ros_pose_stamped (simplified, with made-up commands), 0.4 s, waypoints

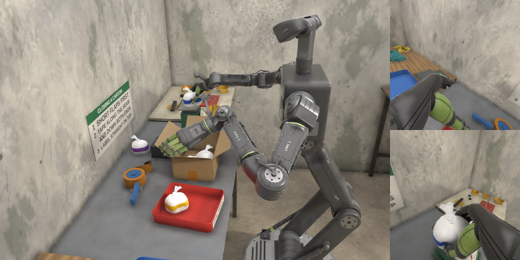R 586 -433 259, 55 7 -83, 37 -92 16, 61, tips 14 8 124, 21 85 125, 4 82 125, -13 83 122, -27 79 110. L 499 302 367, 68 -31 -67, -52 -84 -13, 96, tips 15 12 123, 21 -106 124, 4 -106 125, -13 -107 122, -28 -104 102. Base. Camera 186 1341 959, 19 -87 -45, -98 -19 -5
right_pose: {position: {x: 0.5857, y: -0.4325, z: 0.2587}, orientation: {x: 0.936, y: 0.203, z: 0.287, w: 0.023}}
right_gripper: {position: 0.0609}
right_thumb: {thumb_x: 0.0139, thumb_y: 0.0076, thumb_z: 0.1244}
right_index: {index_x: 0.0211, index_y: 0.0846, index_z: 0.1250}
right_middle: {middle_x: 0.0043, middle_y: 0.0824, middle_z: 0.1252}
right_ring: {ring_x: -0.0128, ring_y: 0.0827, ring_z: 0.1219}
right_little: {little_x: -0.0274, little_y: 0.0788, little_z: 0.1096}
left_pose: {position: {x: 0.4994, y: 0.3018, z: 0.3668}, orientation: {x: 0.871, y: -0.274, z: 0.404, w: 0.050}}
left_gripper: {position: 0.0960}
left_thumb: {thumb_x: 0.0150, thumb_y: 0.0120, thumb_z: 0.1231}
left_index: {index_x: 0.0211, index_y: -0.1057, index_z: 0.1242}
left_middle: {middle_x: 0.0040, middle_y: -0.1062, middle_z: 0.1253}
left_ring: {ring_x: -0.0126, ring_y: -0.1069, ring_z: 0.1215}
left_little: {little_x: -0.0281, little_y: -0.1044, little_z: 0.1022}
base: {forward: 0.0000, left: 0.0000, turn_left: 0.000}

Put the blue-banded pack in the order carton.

right_pose: {position: {x: 0.5686, y: -0.3875, z: 0.2675}, orientation: {x: 0.905, y: 0.344, z: 0.250, w: -0.001}}
right_gripper: {position: 0.0455}
right_thumb: {thumb_x: 0.0159, thumb_y: 0.0297, thumb_z: 0.1224}
right_index: {index_x: 0.0210, index_y: 0.0730, index_z: 0.1242}
right_middle: {middle_x: 0.0043, middle_y: 0.0745, middle_z: 0.1242}
right_ring: {ring_x: -0.0128, ring_y: 0.0798, ring_z: 0.1209}
right_little: {little_x: -0.0274, little_y: 0.0786, little_z: 0.1096}
left_pose: {position: {x: 0.4998, y: 0.3015, z: 0.3666}, orientation: {x: 0.871, y: -0.274, z: 0.404, w: 0.050}}
base: {forward: -0.0001, left: 0.0000, turn_left: 0.000}
